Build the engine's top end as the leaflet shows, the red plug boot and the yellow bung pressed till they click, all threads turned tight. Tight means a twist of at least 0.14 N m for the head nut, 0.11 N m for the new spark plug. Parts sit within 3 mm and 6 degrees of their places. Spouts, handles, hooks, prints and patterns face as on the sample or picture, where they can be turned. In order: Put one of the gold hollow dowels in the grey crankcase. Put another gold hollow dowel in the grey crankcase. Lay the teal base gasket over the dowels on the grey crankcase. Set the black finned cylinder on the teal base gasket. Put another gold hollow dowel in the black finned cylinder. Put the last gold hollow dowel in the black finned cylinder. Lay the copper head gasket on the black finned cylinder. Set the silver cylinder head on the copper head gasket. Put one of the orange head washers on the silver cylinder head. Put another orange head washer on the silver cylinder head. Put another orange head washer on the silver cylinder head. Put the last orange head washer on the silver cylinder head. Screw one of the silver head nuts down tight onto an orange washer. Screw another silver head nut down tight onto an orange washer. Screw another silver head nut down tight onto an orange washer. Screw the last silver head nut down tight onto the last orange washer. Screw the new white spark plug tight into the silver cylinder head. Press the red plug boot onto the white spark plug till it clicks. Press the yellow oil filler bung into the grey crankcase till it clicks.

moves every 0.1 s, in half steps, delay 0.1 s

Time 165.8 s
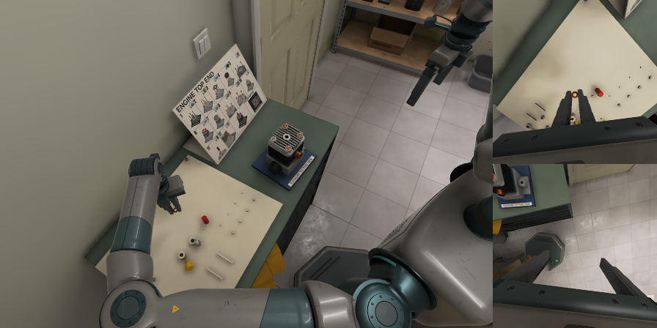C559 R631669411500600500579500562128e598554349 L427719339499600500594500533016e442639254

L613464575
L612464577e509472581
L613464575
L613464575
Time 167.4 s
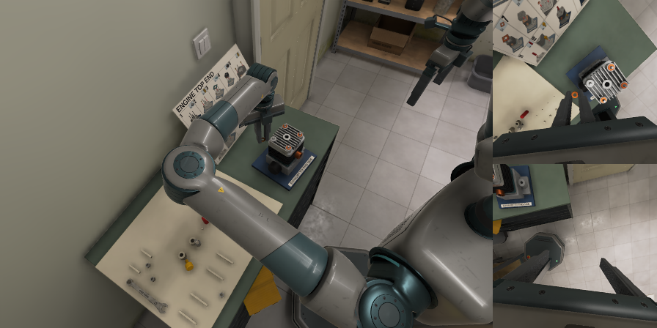C559 R631670411500600500579500562128e598553349 L503696392500600500594500533016e463622315

L546516530
L524528515
L507526503
hold
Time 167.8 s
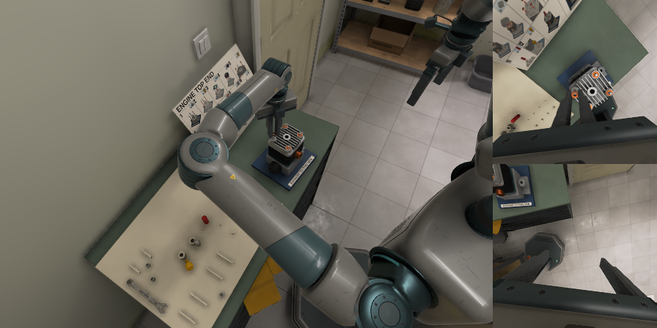C559 R631670411500600500579500562128e598553349 L511699398500600500594500533016e469623324

hold
hold
hold
L501504498
L501512498e501504503
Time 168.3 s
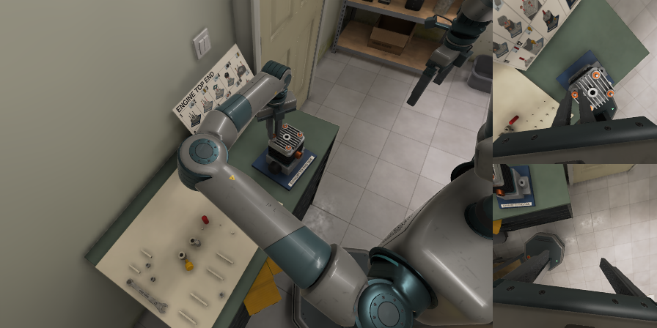C559 R631669411500600500579500562128e599553349 L511700398500600500594500533016e469624324

L501516498
L501516498
hold
hold
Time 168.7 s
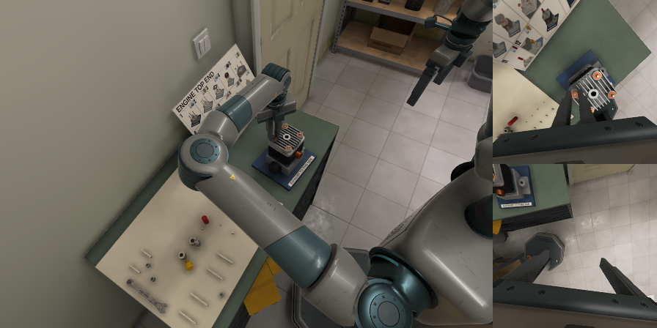C559 R631670411500600500579500562128e599553349 L511703398500600500594500533016e469625324

hold
hold
L501502498
L501504498
L501508498
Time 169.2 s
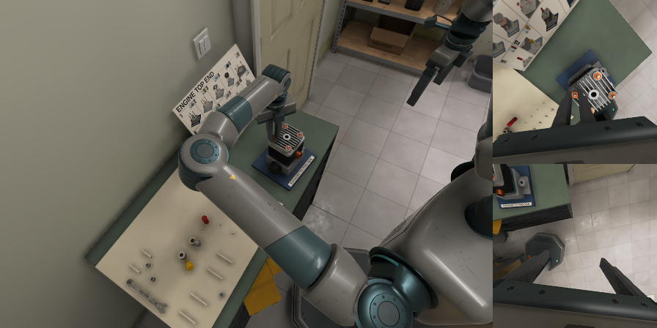C559 R631670411500600500579500562128e599553349 L511704398500600500594500533016e469625324

L501506498
L502504496
hold
hold
